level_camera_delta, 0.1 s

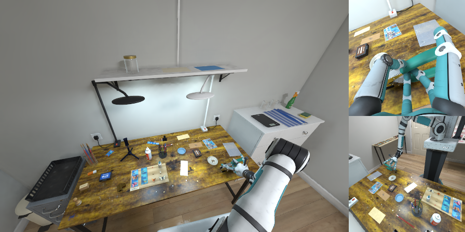R 488 862 582, -10 49 86, 40 81 -42, 11, tips 0 -14 142, 90 -29 145, 7 11 143, -7 11 143, -89 -29 145. Base. Camera 943, 0 56 83, 100 0 0

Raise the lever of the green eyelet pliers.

R505500482517498504489t500519486i500500500m492482487r508483487l500500500 B500500500
